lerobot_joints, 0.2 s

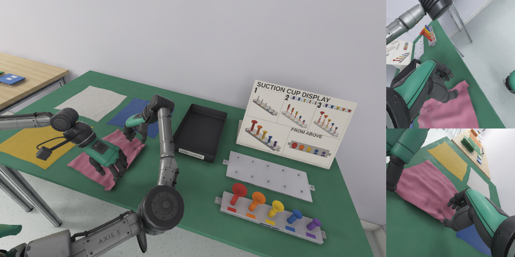R joints 80 62 -52 76 108 -85 -60, 569 -344 60, 0 0 -100, 32 95 0, 35, tips 15 22 125, 21 71 126, 4 72 125, -13 72 122, -28 74 109. L joints 107 -13 -89 66 112 -60 -35, 400 -286 61, 1 0 -100, 32 95 0, 34, tips 15 -22 124, 21 -72 125, 4 -71 125, -12 -72 121, -27 -74 109. Torso joints 161. Base. Camera 36 -489 619, 74 -10 -67, -4 -99 11
{"right_j1.pos": 80.3, "right_j2.pos": 62.1, "right_j3.pos": -52.2, "right_j4.pos": 76.3, "right_j5.pos": 107.7, "right_j6.pos": -85.3, "right_j7.pos": -60.1, "right_grip.pos": 36, "right_thumb_x.pos": 14.9, "right_thumb_y.pos": 21.7, "right_thumb_z.pos": 124.7, "right_index_x.pos": 21.1, "right_index_y.pos": 71.0, "right_index_z.pos": 125.6, "right_middle_x.pos": 3.7, "right_middle_y.pos": 71.6, "right_middle_z.pos": 125.4, "right_ring_x.pos": -12.8, "right_ring_y.pos": 72.1, "right_ring_z.pos": 122.0, "right_little_x.pos": -27.8, "right_little_y.pos": 73.8, "right_little_z.pos": 109.1, "left_j1.pos": 106.7, "left_j2.pos": -13.3, "left_j3.pos": -89.0, "left_j4.pos": 65.6, "left_j5.pos": 112.4, "left_j6.pos": -59.5, "left_j7.pos": -34.7, "left_grip.pos": 36, "left_thumb_x.pos": 15.1, "left_thumb_y.pos": -21.9, "left_thumb_z.pos": 124.5, "left_index_x.pos": 21.1, "left_index_y.pos": -71.8, "left_index_z.pos": 125.1, "left_middle_x.pos": 3.7, "left_middle_y.pos": -70.9, "left_middle_z.pos": 125.1, "left_ring_x.pos": -12.4, "left_ring_y.pos": -72.2, "left_ring_z.pos": 121.4, "left_little_x.pos": -27.3, "left_little_y.pos": -74.2, "left_little_z.pos": 108.7, "t1.pos": 161.5, "forward.pos": 0.0, "left.pos": 0.0, "turn_left.pos": 0.0}

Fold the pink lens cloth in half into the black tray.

{"right_j1.pos": 81.4, "right_j2.pos": 61.8, "right_j3.pos": -51.9, "right_j4.pos": 75.9, "right_j5.pos": 107.5, "right_j6.pos": -86.4, "right_j7.pos": -59.5, "right_grip.pos": 36, "right_thumb_x.pos": 15.2, "right_thumb_y.pos": 22.1, "right_thumb_z.pos": 124.6, "right_index_x.pos": 21.1, "right_index_y.pos": 71.1, "right_index_z.pos": 125.6, "right_middle_x.pos": 3.8, "right_middle_y.pos": 71.7, "right_middle_z.pos": 125.7, "right_ring_x.pos": -12.7, "right_ring_y.pos": 71.3, "right_ring_z.pos": 121.9, "right_little_x.pos": -27.8, "right_little_y.pos": 74.0, "right_little_z.pos": 109.1, "left_j1.pos": 107.4, "left_j2.pos": -13.3, "left_j3.pos": -88.1, "left_j4.pos": 65.6, "left_j5.pos": 112.5, "left_j6.pos": -60.4, "left_j7.pos": -34.3, "left_grip.pos": 36, "left_thumb_x.pos": 15.0, "left_thumb_y.pos": -21.9, "left_thumb_z.pos": 124.2, "left_index_x.pos": 21.0, "left_index_y.pos": -72.5, "left_index_z.pos": 125.5, "left_middle_x.pos": 3.6, "left_middle_y.pos": -70.8, "left_middle_z.pos": 125.0, "left_ring_x.pos": -12.5, "left_ring_y.pos": -71.5, "left_ring_z.pos": 121.8, "left_little_x.pos": -27.3, "left_little_y.pos": -74.3, "left_little_z.pos": 108.7, "t1.pos": 161.4, "forward.pos": 0.0, "left.pos": 0.0, "turn_left.pos": 0.0}
